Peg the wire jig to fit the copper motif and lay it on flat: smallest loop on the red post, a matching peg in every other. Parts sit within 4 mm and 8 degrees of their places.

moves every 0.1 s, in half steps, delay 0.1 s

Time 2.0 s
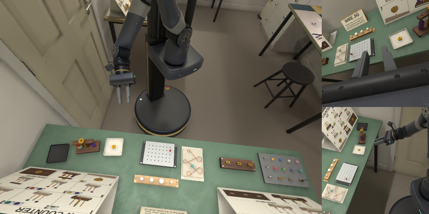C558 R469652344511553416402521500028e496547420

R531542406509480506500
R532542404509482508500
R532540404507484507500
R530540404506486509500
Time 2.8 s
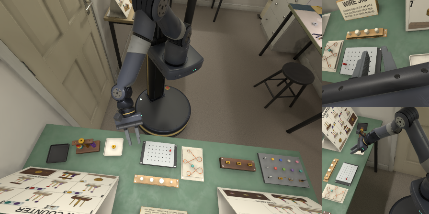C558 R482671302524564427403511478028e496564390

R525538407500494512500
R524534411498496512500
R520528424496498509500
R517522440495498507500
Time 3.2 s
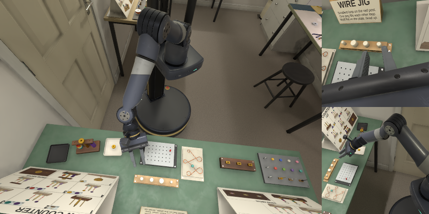C558 R487680283522566428404503474028e500576377

R509512463
R503504486
hold
hold
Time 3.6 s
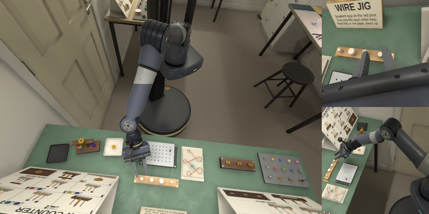C558 R489682276521565427404501473028e501583372

hold
hold
R500496502
R499496504
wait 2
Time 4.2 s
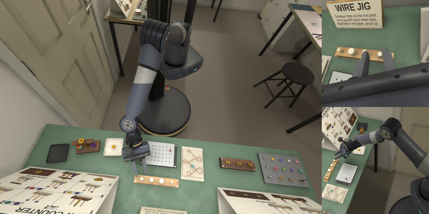C558 R489682276521565427404500473028e501583372

R502500500
R501516494
R501536486
R501548482
R503548482
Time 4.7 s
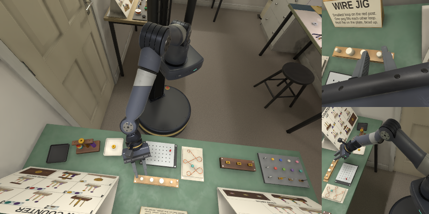C558 R489686274521565427404501473028e501586371

R502538488
R501526494500500502500
R502512498
hold
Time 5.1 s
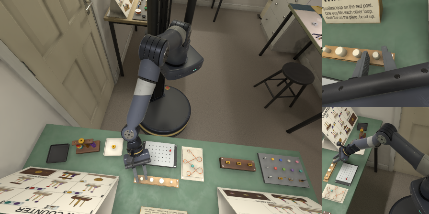C558 R489695271521566427404500473028e500594367

hold
R500498502500500500471
hold
hold
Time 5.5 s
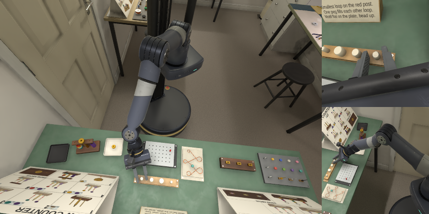C558 R489695271520566427404500473025e501595367

hold
hold
hold
R502496502
R502484502
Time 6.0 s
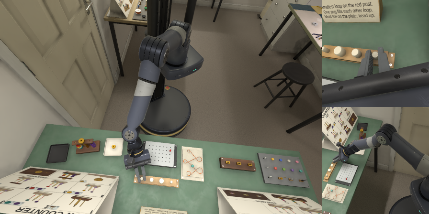C558 R489696271520566427404500473013e501595367

R502470502
R501452506
R503442519
R510458555
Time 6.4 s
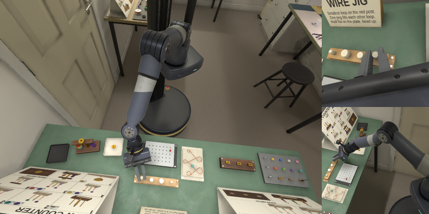C558 R489688272520566427404500473013e501590369

R518478589
R521494606500502500500
R521500610
R519508607
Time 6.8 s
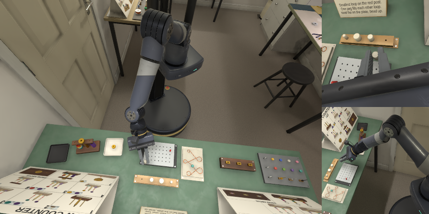C558 R493684291519566427403500474013e502577376

R518518591
R512532557
R504538523
R501528504
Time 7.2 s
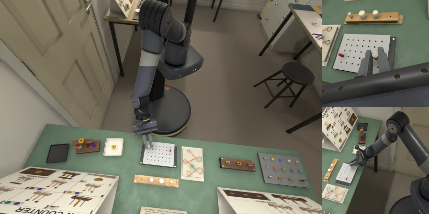C558 R496689307519566427403500474013e501572380

hold
hold
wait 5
R502502498
R502506498
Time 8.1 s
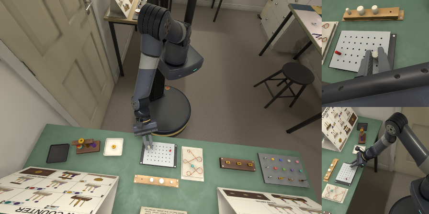C558 R496691307520566427404500474013e500574379

R502508500
R500510500
R500512500
R500516502
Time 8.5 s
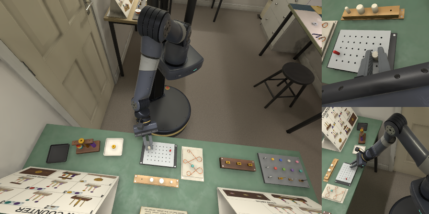C558 R496692306520566427404500474013e500576378

R502512500
hold
hold
R500500500500500500512
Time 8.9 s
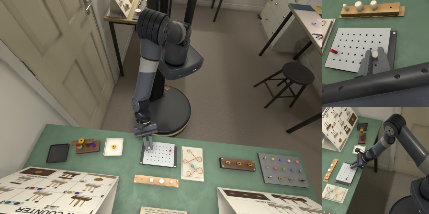C558 R496695306519566427403500474013e499577377

hold
hold
hold
R502488502
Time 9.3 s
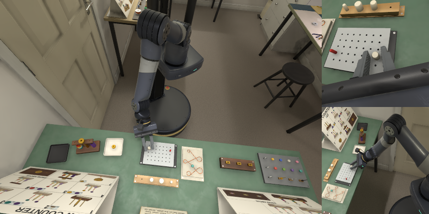C558 R496695306520566427403500474025e499577377

R501470504
R505456495500496500510
R511454476500488500500
R521464451500480500500
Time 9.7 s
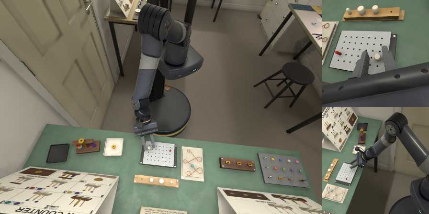C558 R497690306520566427404500473034e501573379

R529486430500472500500
R533504421500468500500
R536510417500468500500
R533508419500468500500
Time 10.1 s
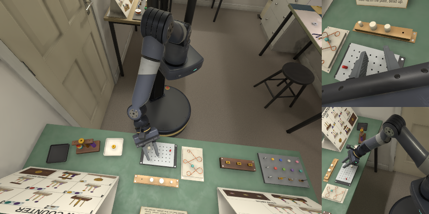C558 R502686292534566433411500455035e503577375

R532506425498468500500
R528506436498472500500
R521504453500480500500
R511500474500490500500
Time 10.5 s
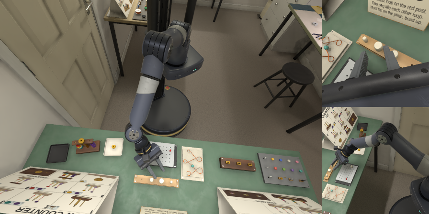C558 R509688275549566442424500435035e504592367

R504498491
hold
hold
hold
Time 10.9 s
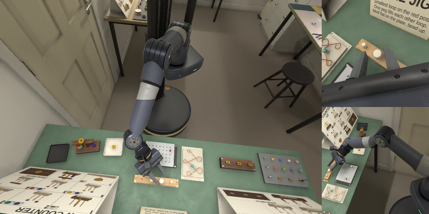C558 R510689272551566445427500432035e504596365

R507514495
R512530488
R510532490
R505524495
R504512501
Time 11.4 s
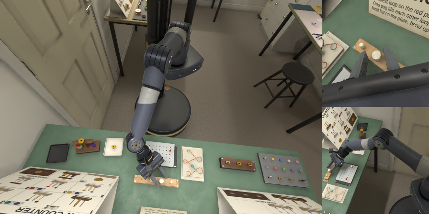C558 R512694269551566445427500432035e505601363

hold
hold
R500498502500500500464
hold
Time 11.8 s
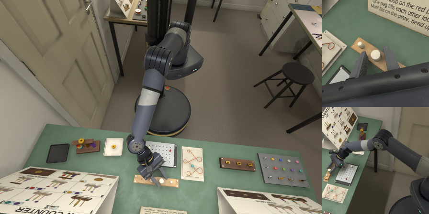C558 R512695269551566445427500432035e505602363

hold
hold
hold
hold
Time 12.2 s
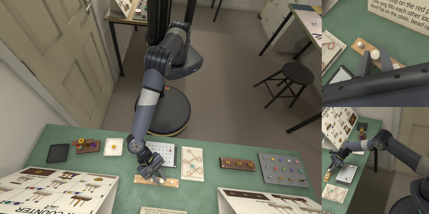C558 R512695269551566445427500432020e505602363

hold
R502488502
R502474502
R500460502
R497454508
R484458532500506500500
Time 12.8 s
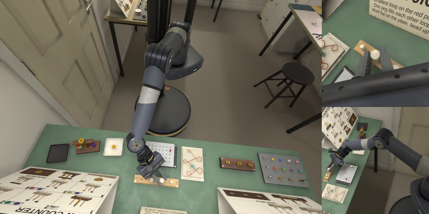C558 R512691269551566445426500432020e505599364

R471466556500512500500
R462480574500516500500
R457494582500518500500
R460510576500516500500
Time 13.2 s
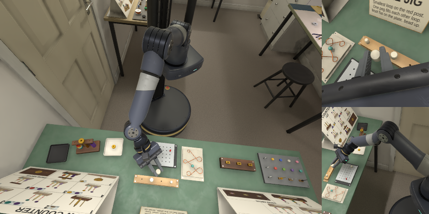C558 R507684280547566441421500438020e503586370

R468522561500512500500
R481532537500508500500
R494532513
R502522502
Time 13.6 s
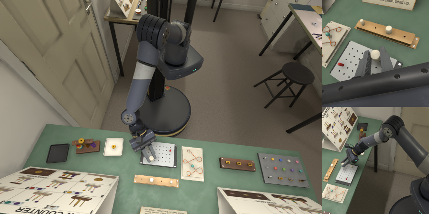C558 R500688293541565436416500446020e499581375

hold
hold
hold
R500502502
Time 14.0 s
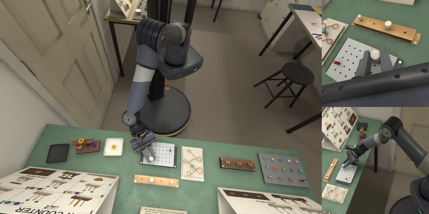C558 R500691293540566436416500446020e498583374

R500504502
R500508502
R502510502
R502514500
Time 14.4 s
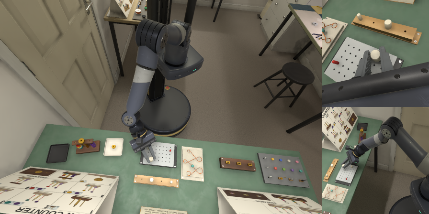C558 R500692293540566436416500446020e498584373

R500514500
hold
hold
hold
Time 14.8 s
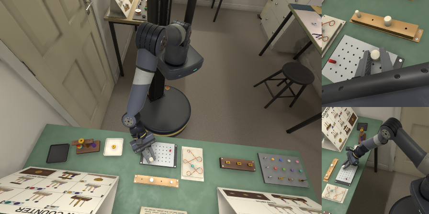C558 R500695293540566436416500446020e498586372

R502500502500500500512
hold
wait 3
R500498500
R500486502
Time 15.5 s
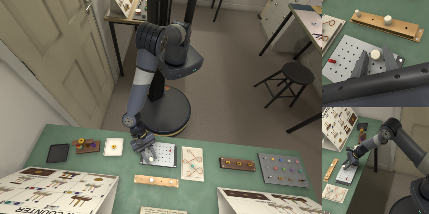C558 R500695293540566436416500446032e498586372

R499468504
R499458492500504500500
R500458467500512500500
R500472443500520500500
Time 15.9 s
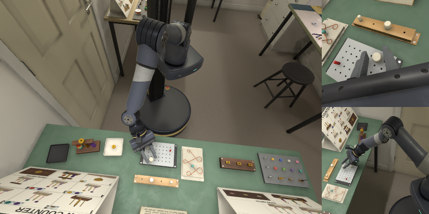C558 R500690292540566436415500448032e499582374

R502494423500526500500
R503510425500524500500
R503510442498518500500
R500504467498512500500
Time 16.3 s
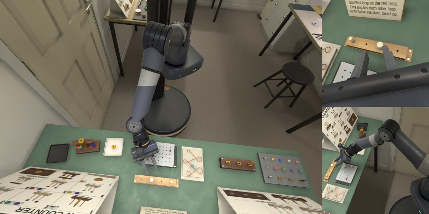C558 R500688277529566431408500462032e504585370

R500500488
hold
hold
hold
hold
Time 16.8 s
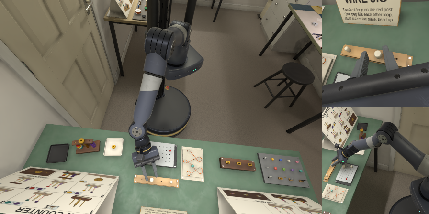C558 R500688273525565429406500467032e505587368

R501510494
R502520488
R504526491
R503522492
R503518496
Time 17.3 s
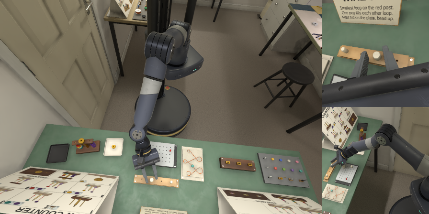C558 R500692271525566429406500467032e505591367

R502514498
R502506500
hold
hold
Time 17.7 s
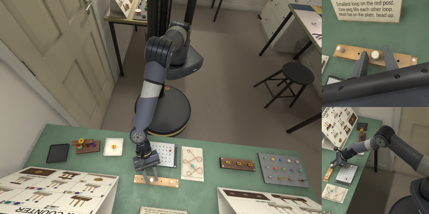C558 R500696270525565429406500467032e505594365

R500498502500500500467
hold
hold
hold
hold
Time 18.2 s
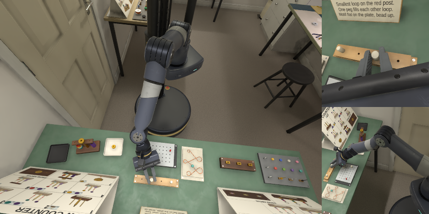C558 R500695270525565429406500467017e505594365

hold
R502496502
R502486502
R502470502
R503452507
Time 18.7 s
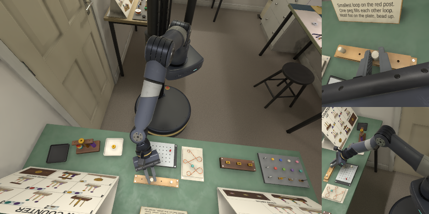C558 R500694270525565429406500467016e506593366

R509442518
R530456548500496500500
R548480580500494500500
R553500589500494500500
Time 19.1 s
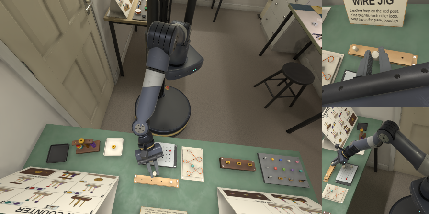C558 R505684277526565429406500465016e508583370

R548514582500494500500
R531530552500494500500
R511538520
R501528504
